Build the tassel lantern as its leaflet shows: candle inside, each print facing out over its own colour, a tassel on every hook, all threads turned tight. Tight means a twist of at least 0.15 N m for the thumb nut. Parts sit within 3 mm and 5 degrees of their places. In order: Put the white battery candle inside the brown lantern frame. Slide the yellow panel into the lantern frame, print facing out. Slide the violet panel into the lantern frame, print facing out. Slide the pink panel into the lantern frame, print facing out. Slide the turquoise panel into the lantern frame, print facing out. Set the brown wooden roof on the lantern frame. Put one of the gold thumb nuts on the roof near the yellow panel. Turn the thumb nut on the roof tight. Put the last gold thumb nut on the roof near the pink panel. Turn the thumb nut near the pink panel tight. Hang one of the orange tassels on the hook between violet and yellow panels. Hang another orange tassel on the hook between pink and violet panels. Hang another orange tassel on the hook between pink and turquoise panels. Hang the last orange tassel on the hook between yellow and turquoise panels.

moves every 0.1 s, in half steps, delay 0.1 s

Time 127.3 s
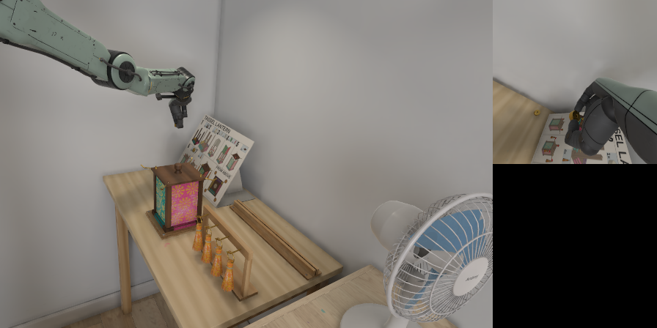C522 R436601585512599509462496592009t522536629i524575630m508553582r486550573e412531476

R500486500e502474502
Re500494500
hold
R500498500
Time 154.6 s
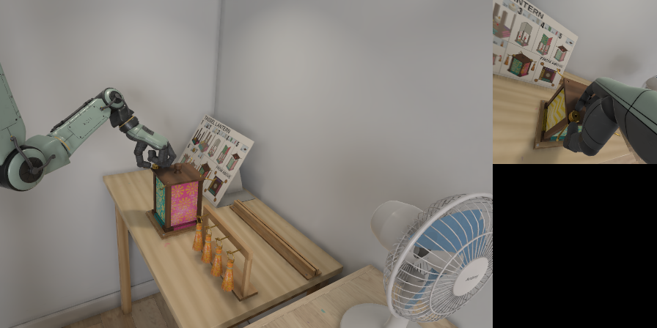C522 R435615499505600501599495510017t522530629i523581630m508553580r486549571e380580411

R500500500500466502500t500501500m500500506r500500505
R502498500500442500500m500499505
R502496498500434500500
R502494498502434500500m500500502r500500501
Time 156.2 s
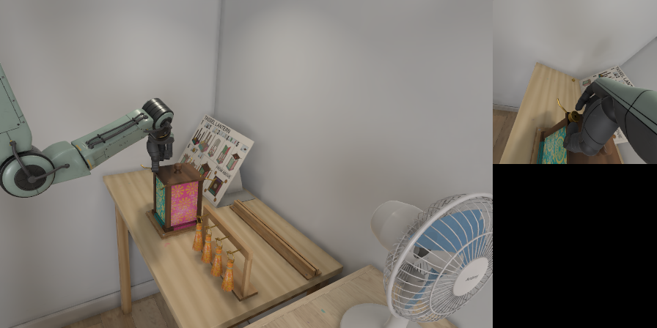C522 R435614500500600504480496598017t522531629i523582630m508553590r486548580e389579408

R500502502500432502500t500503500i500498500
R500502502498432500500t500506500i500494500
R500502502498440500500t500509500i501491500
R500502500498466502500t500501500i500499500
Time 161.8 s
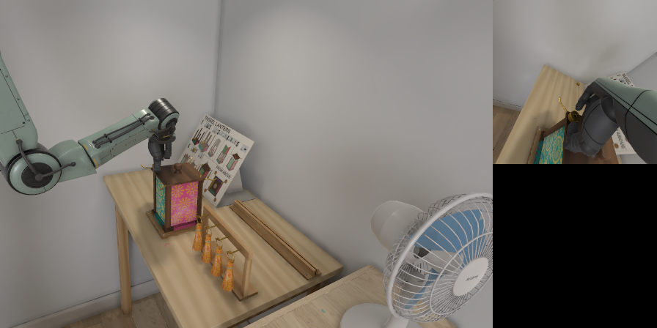C522 R435614500500600505468495595017t522531629i523582630m508552589r486549580e392578411

R500502502498432502500t500505500i500495501
R500502502498438500500t500509500i501492501
R500502502500464500500
R498500500500488502500t500500499i500499499m500500499r500500499
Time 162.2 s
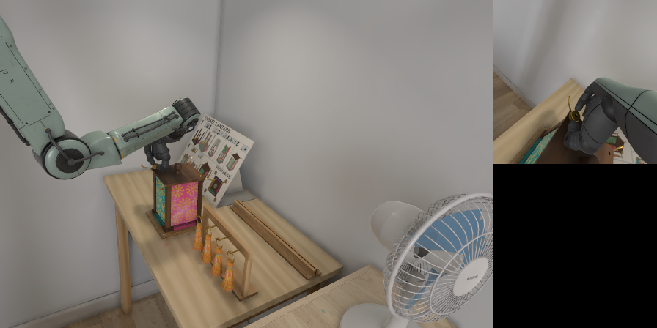C522 R435615501497600503427496568011t522535629i523578631m508552589r486549580e403573422

R498500498t500500498i500498497m500500496r500500497
Rt501502498i501497497r500500496
R500500498498508500500m500500496
R502500498500532500500i500497500m500500496r500500497
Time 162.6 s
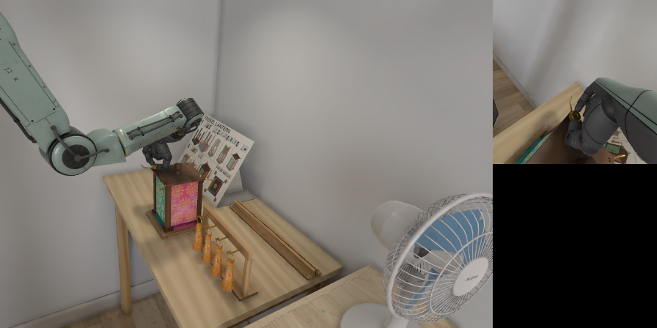C522 R435615501496600503423495564009t522537628i524576630m508553586r486549577e404572423

R502500498500556498500t501501500i500498500m500500496r500500497
R501500496500568498500m500500496r500500497
R501500496500570500500t500502500m500500497r500501497
R500500498502570500500i500497499m500500497r500501497
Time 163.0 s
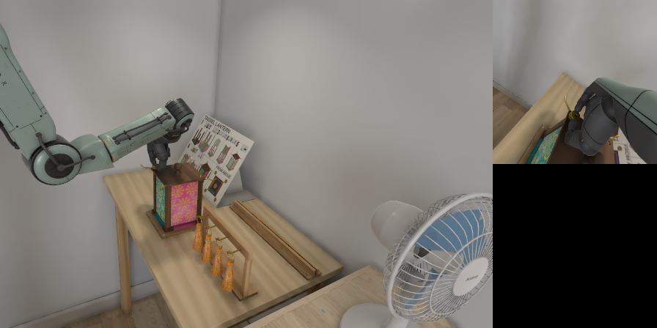C522 R435615500498600503450496587008t523537628i524576630m508553581r486549573e397577415

R500502498502568498500t500503499i500496499m500501497r500501497
R500502498500568498500t501504499m500501497r500501497
R498500498500568500500t501505498i501496498
R498500498500564500500m500501498r500501498
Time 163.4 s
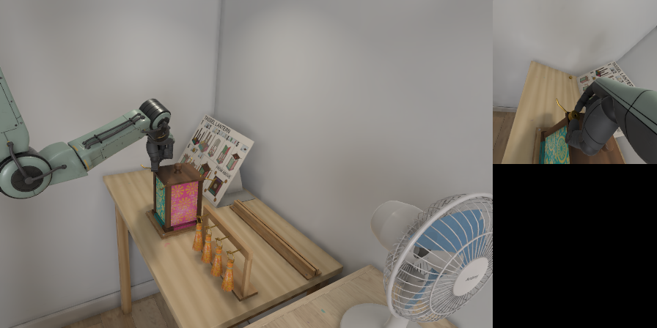C522 R435615500500600504501496600008t522537628i524575630m508554578r486550569e385580405

R498502498500560498500i501495498r500501499
R498502500500558498500m500500499r500501499
R498500500500558498500
R498500500500558498500t501505499
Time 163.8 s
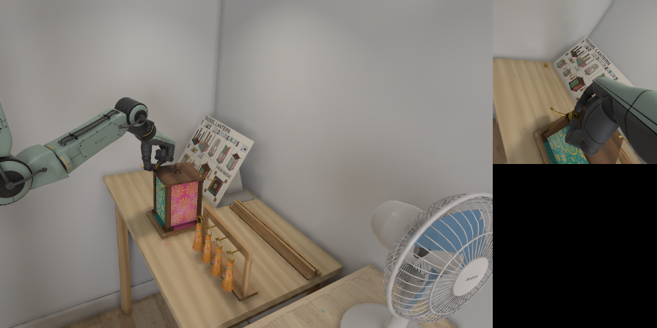C522 R435615500502600504546496589008t522538628i524575630m508554576r486551568e379581399

R498502500500558500500
R498502500500560500500
R498502500500562500500
R498502500498564500500
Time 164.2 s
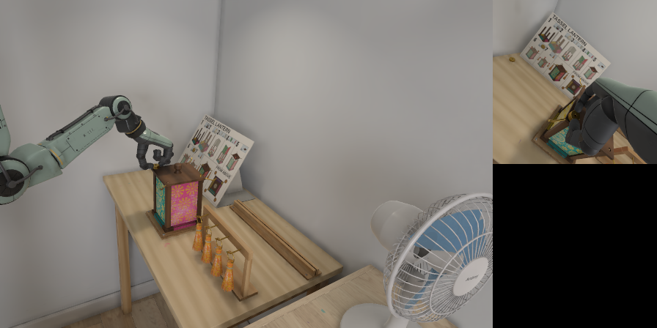C522 R435615499503600503580495560007t522538628i524575630m508554576r486552567e378581400

R498502502498568500500
R498502502498564500500t501504499i500497499
R500500502498540500500t500501500i500499500
Rt500499500i500501500
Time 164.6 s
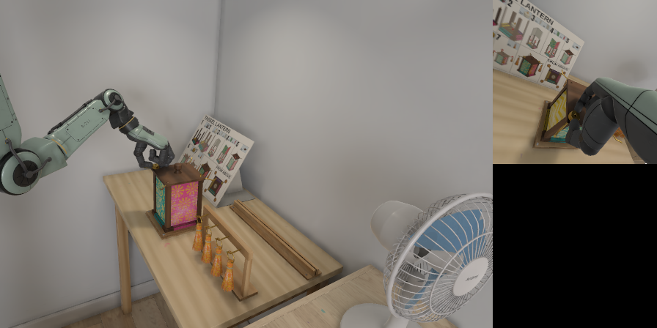C522 R434615499505600502599495515007t521538628i524575630m508554576r486552567e379580409

hold
R500502500500500502500t501499500i500501500
Ri500501500
Rt501497500i500503500
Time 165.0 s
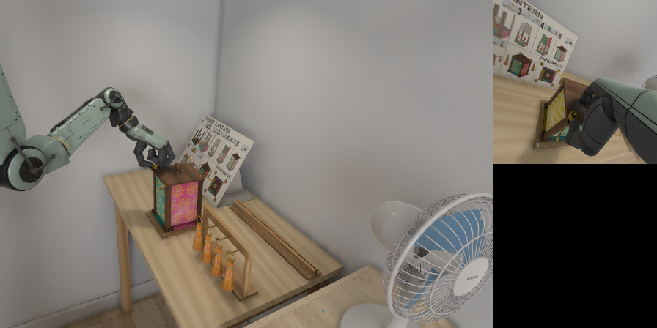C522 R434614499505600501599495509009t521536628i524576630m508554576r486552567e380580411

Rt500494502i499505500m500499504r500499503
Rt500494500m500499507r500499506
R500500498t500497500m500500507r500499506
R500500498500496500500i500501500m500500507r500499507
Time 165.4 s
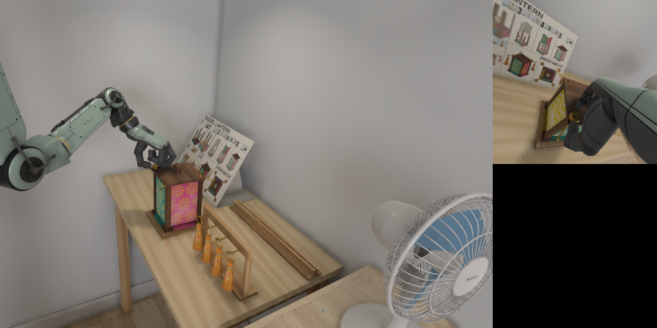C522 R434615499505600501599495509017t522531629i523580630m508553579r486551570e380580411

R500498500500470500500m500500507r500499506
R502498500500444500500r500498505
R502496498500434500500r500499503
R502496498500434500500m500500501
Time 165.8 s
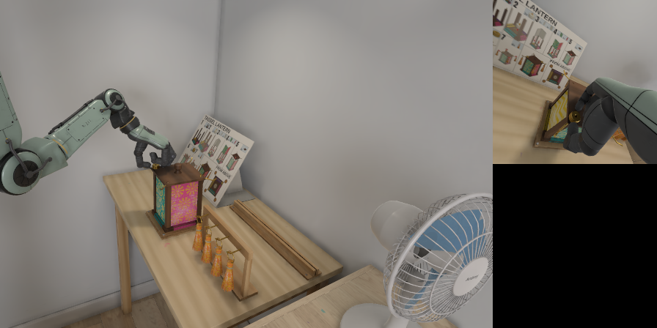C522 R435615499504600501595496530018t522530629i523581630m508553588r486549578e379581406

R502498500502436500500
R502498502502438500500
R502498502502440500500m500500501
R502500500502442500500
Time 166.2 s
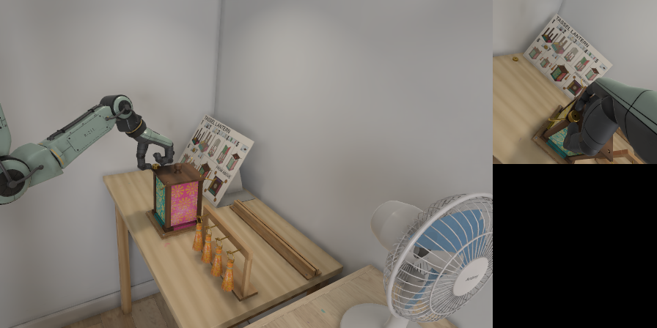C522 R435614499503600503570496571018t522530629i523581630m508553589r486548580e378581399

R502500500500440500500
R502500500500440500500
R502500502500440500500
R502500502500436500500
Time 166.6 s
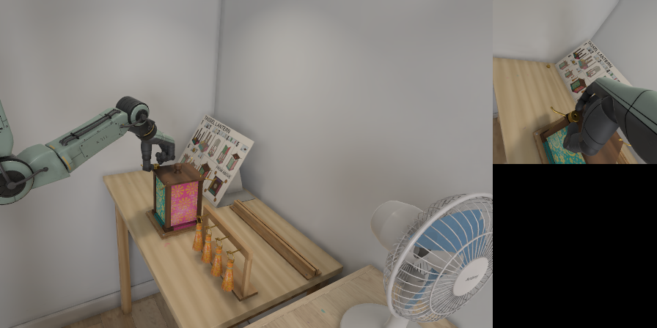C522 R435614500502600504532496595018t522530629i523581630m508553590r486548580e380581400

R502500502500434502500
R502500502500432502500
R502500502500432500500
R500500500500432500500
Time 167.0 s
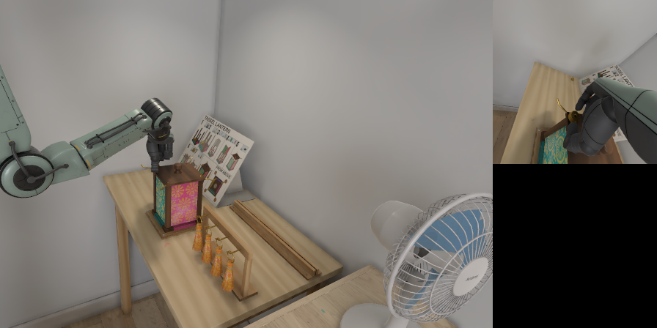C522 R435614500500600504482496598018t522530629i523581630m508553590r486548580e389579408

R498500500498432502500t501502500i500499500
R500502502498430502500t500505500i500495500
R500504502498436502500t501508500i501492500
R500502502498460502500t500510500i500495500
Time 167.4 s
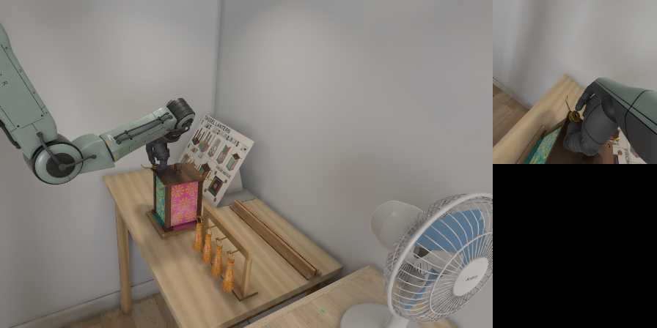C522 R435614500498600504435496576015t522532629i523580630m508553590r486548580e400575419

Rt500504500i500501500
Rt500497499i500499499m500500499r500500499
Rt500498498i501496498m500499496r500500496
R500502500500506500500
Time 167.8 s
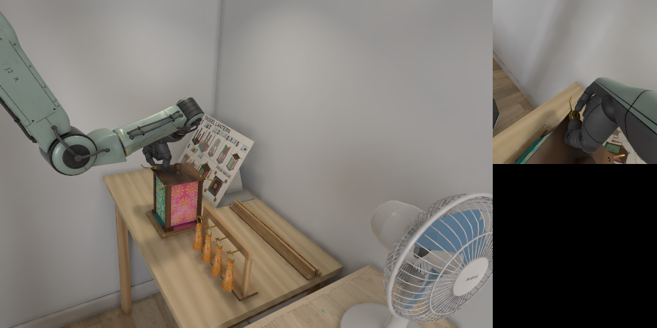C522 R435615501497600503423496564009t522537629i523578630m508553590r486548579e404572423

R502502500500530500500m500500496r500500496
R502500498500554500500t500501500m500500496r500500497
R501500494500566498500t500502499m500500496r500500497
R501500496500570498500i500497499m500500496r500501497
